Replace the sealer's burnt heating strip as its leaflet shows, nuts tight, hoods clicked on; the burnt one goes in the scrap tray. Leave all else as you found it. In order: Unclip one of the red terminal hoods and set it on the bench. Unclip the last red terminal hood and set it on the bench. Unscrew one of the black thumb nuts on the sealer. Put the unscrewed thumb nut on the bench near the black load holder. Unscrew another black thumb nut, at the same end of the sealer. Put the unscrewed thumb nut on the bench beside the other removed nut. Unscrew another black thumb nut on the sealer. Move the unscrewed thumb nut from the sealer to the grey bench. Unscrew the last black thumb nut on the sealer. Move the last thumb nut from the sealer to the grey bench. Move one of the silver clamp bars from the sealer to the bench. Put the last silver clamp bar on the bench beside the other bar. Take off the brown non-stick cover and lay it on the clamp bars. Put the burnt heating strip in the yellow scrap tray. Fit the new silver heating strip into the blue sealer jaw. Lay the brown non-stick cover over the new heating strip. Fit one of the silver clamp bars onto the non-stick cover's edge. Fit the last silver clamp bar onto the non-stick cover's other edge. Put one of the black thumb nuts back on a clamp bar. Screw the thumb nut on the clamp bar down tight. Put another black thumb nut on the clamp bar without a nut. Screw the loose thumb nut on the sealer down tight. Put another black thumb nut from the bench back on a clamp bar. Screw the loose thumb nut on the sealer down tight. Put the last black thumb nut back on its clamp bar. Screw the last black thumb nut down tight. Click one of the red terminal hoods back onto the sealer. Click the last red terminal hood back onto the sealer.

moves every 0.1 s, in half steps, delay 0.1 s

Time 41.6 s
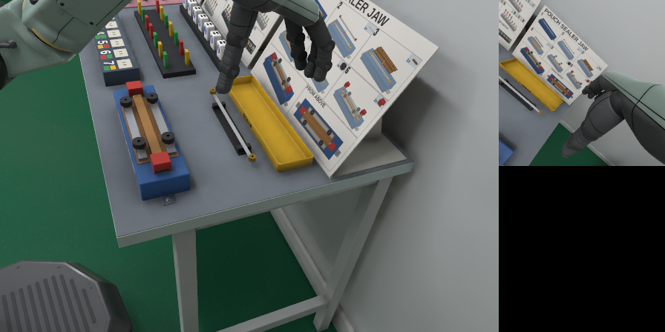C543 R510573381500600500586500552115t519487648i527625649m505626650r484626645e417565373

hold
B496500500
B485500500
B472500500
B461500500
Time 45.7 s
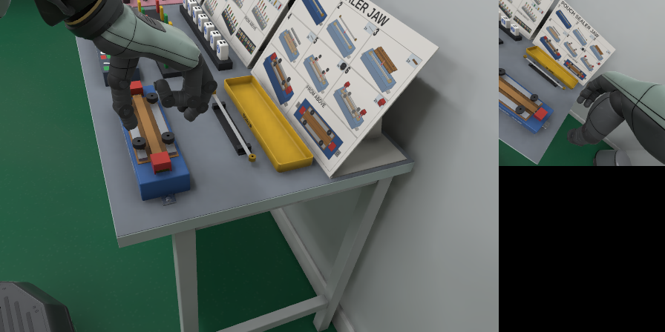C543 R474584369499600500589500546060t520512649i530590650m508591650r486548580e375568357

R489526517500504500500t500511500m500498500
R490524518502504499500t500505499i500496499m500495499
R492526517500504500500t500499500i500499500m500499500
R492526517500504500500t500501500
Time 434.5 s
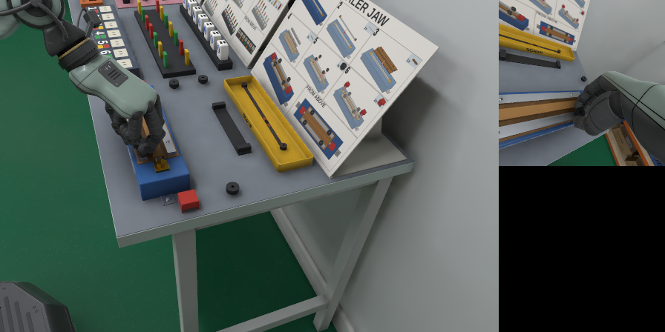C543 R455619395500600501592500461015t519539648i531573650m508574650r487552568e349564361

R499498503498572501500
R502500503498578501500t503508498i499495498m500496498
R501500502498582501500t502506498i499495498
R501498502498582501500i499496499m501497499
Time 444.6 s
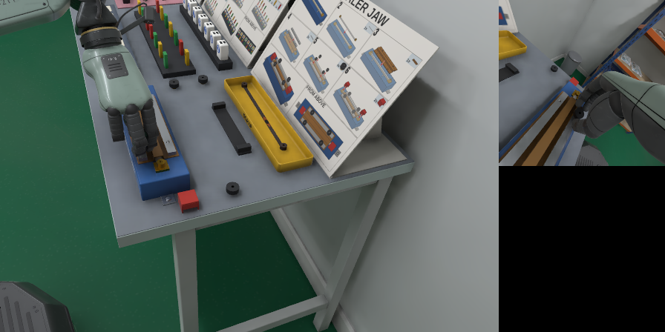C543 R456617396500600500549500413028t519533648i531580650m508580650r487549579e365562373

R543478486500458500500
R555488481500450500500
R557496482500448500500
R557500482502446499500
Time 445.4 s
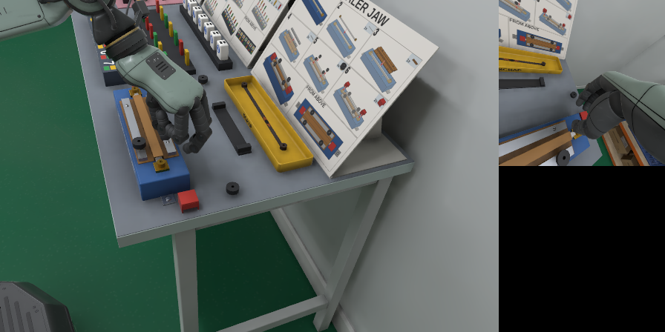C543 R477612390499600500593501464032t519531648i531582650m508582650r487549580e367562367

R556500483501448497500
R556500483501448497500
R555502481502450499500
R553520482502450499500
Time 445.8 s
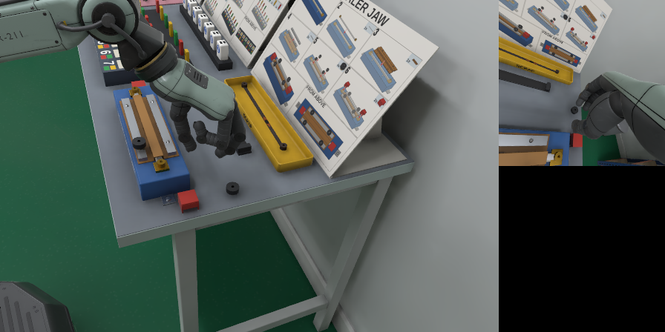C543 R489612386499600499600501504032t519531648i531582650m508582650r487549580e375560365

R551542483501452497500
R534552490501470497500
R514552496502488499500
R502536499
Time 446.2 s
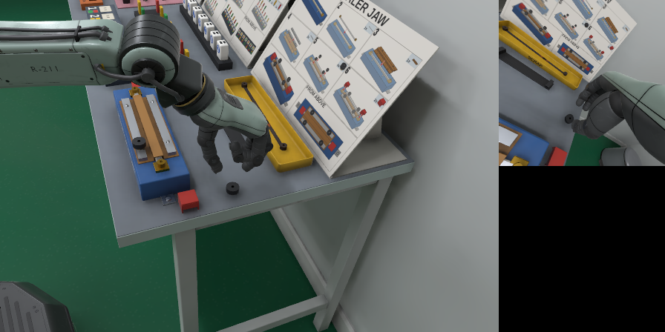C543 R499620382500600499593501536032t519531648i531582650m508582650r487549580e387556362

hold
hold
hold
R500502500
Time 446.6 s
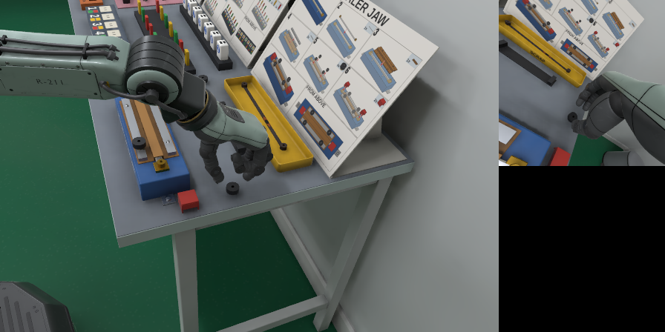C543 R499624382500600500593500537032t519531648i531582650m508582650r487549580e388555362

hold
hold
R499500503
R501502502
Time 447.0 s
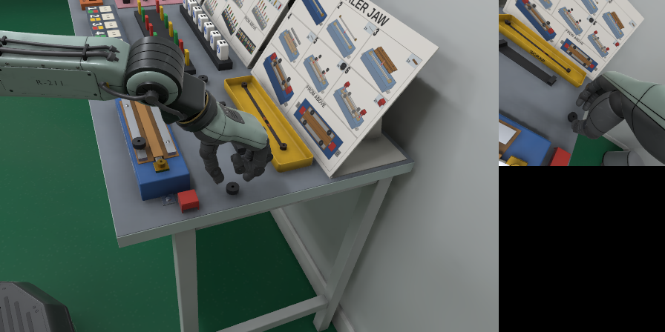C543 R499624382500600500593500537032t519531648i531582650m508582650r487549580e388555362

hold
R500500500
hold
R500508500
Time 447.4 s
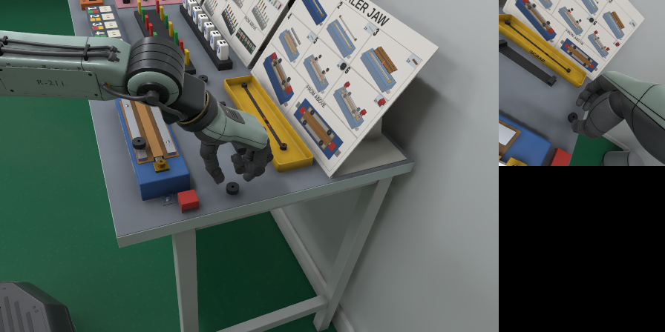C543 R500624383500600500593500537032t519531648i531582650m508582650r487549580e388555362

R500526500
R500538500
R500538500
R500528500
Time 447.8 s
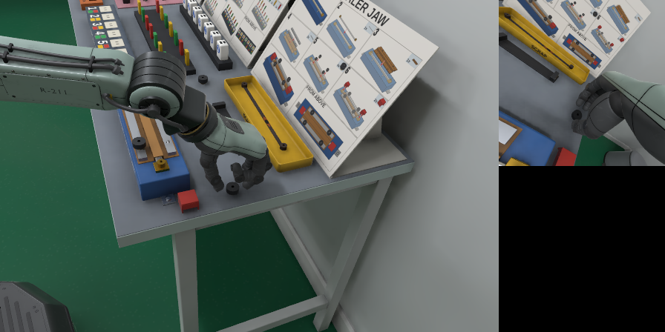C543 R500631383500600500593500537032t519531648i531582650m508582650r487549580e390555362

R497512499
hold
hold
Rt500502500i500498500m500497500
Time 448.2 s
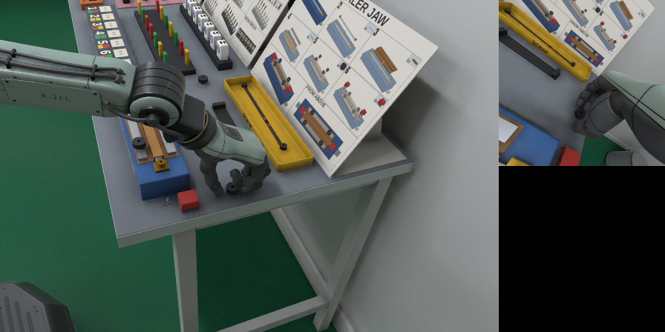C543 R499633383500600500593500537032t519531648i531582650m508582650r487549580e390554362

Rt500506500i500494500m500495500
Rt500509500m500495500
Rt500504500i500495500m500495500
R500500500t500503500i500495500m500495500
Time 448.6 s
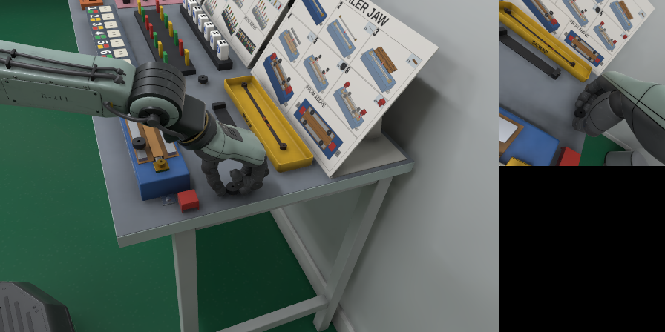C543 R499633383500600500593500537020t519537648i531576650m508577650r487549580e390554362

Ri500499500m500498500
Rt502514496i499494498m500494497r500500497
Rt503524492i498490496m499490495r500500496
Rt503525491i498489496m499489495
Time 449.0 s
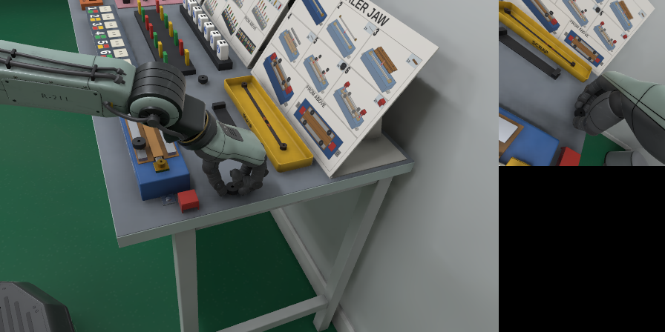C543 R499633383500600500593500537016t520539648i530573649m508575650r487549578e390554362

Ri499489496m499488495r500500497
Rr500500497
Rr500500497
Rr500500497
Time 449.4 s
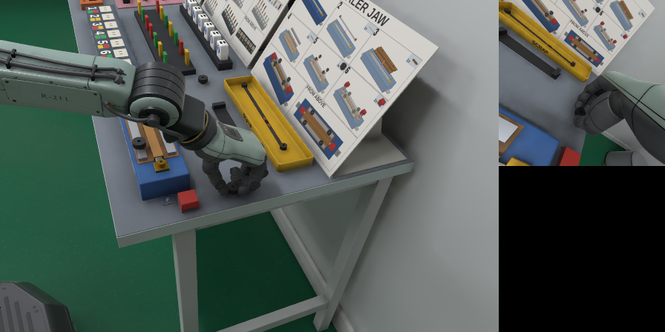C543 R499633383500600500593500537013t519541647i531573649m508573649r487549574e390554362

Ri497488496m500491496r500501497
hold
R500498500t503520493m500493497r500501497
hold
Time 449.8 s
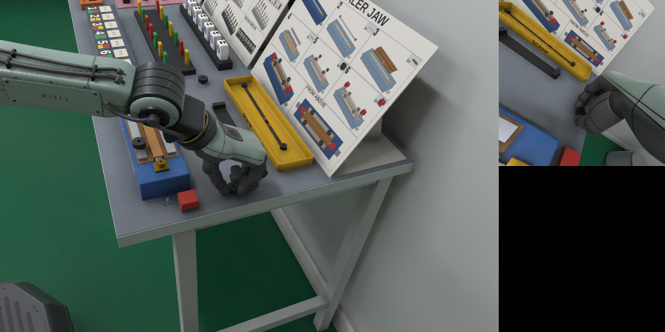C543 R499633383500600500593500537011t519542647i531574650m508571648r487550571e390554362

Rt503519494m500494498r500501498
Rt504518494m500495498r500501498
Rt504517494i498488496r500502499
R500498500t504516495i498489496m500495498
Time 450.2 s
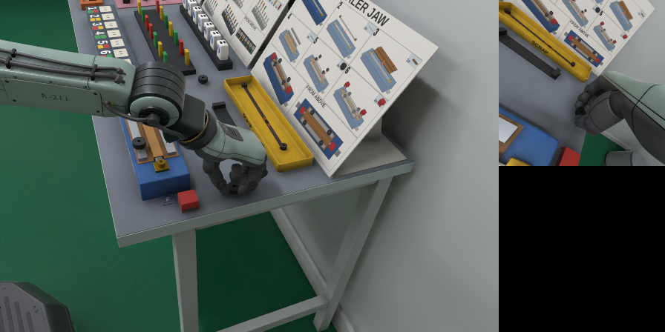C543 R500633382500600500593500537011t518542647i531574650m508571648r487551568e390554362

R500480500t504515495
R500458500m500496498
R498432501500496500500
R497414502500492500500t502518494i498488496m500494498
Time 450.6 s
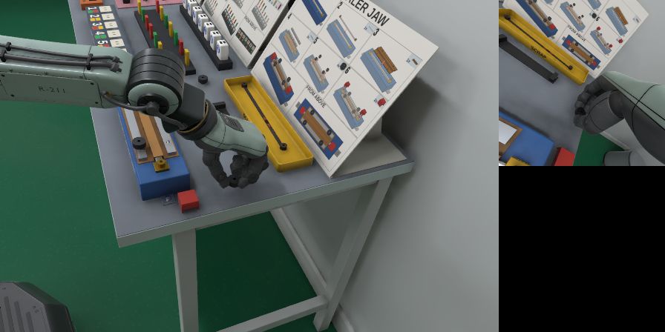C543 R499627383500600500593500538011t520542647i531573649m508571648r487552568e389555362

R488426508500476500500t503521492i497486495m500493497
R477452513501456502500t503525490i497485494m500491496
R472476516501446502500t503524491i497485495
R472490516501442502500
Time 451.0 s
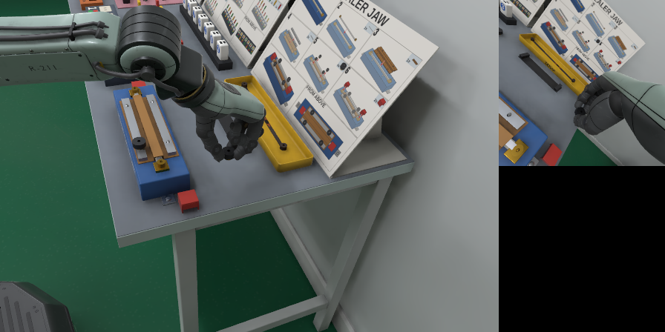C543 R496612385501600500581500558011t520542647i531573649m508572649r487552568e388556361

R472498516501442502500
R473498517501442502500
R470500517501442502500t502522492i496486495
R472498516501442502500t502521492i496487495m499491496
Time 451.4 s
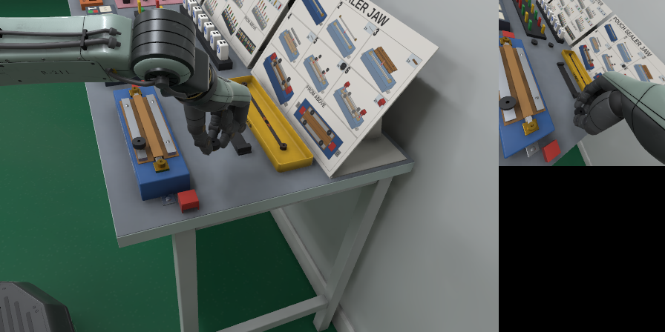C543 R489612388501600500548500588012t520542648i532573649m508573649r487552568e392553360

R472500516499442503500
R473500517500442500500
R472500519501442502500t502522492i498486495
R469500518499444503500t502523491i498485495m501490496
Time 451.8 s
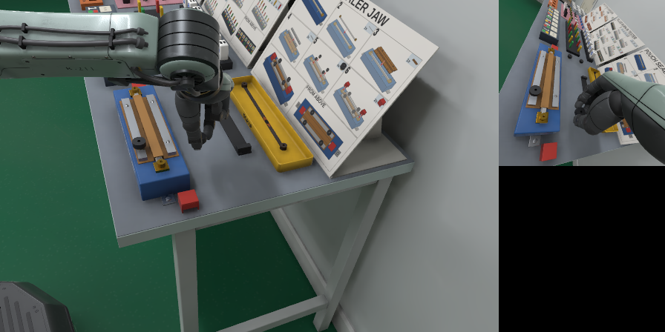C543 R483612392501600500506500600012t520542648i531574650m507573649r487552568e399550360

R470498517501444502500
R472500516501442502500
R473500517499442503500t502522492
R472500519499444503500
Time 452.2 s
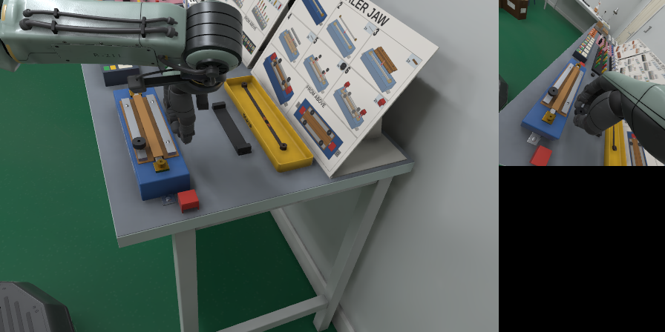C543 R476612395501600500462500593012t520542647i532573650m508573649r487552568e406545363

R470502517500444500500t501520492i496487495m500491496
R470506517500444500500t501520493
R478516514498456501500m500492497
R487530509499472503500t502521492m500491496
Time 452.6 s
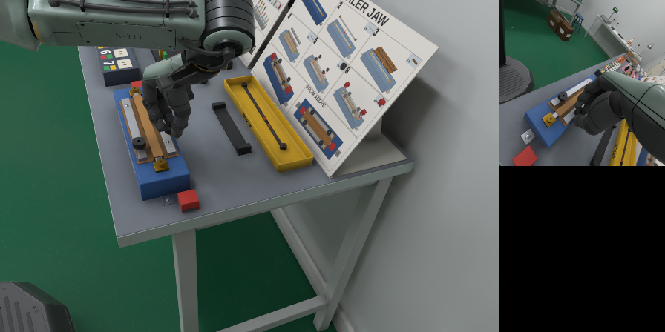C543 R470613399501600500428500569012t520541648i531573649m508573649r487552568e412540369

R495524503501486502500t502522492i497486495
hold
hold
R497498499t501515495i498490496m500494498r500500499
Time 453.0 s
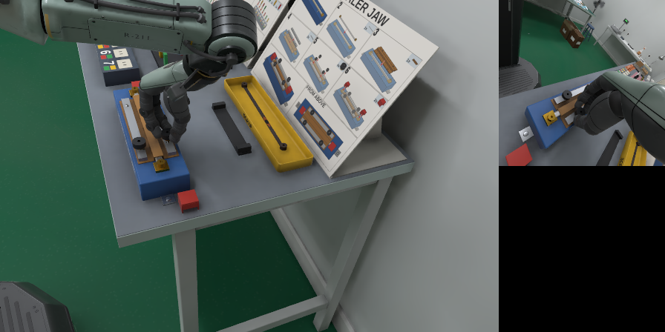C543 R469617400500600500422500562012t520541648i531573649m508573649r487552568e415537371

hold
hold
Rt501516495i497489497
hold
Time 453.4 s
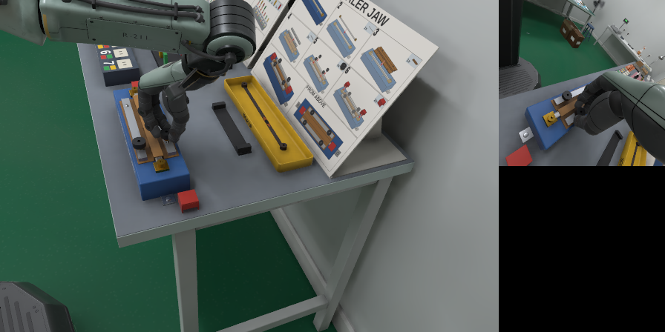C543 R469617400500600500422500562013t520541648i531573649m507573649r487552567e414538371

R500500500t501517494i497488496m501493497
R503504501i498488496
R503508501t501516495i498489496
R503508501t501515495m500494498
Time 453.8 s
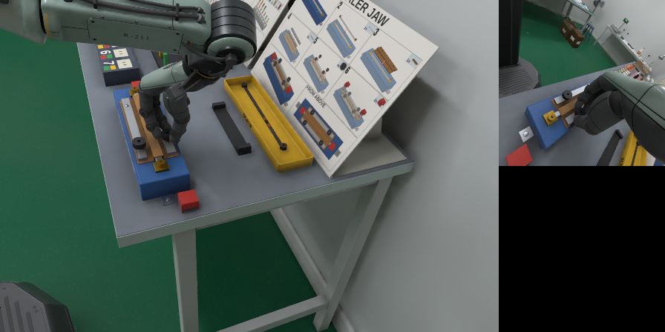C543 R469618400500600500422500562013t519541648i531573650m508573649r487552567e415537371

R500506500500512500500
R499502498499542498500
R497502499499566498500t501517494i497488496m500493497
R497502499500578500500t502520493i497487495m500491496
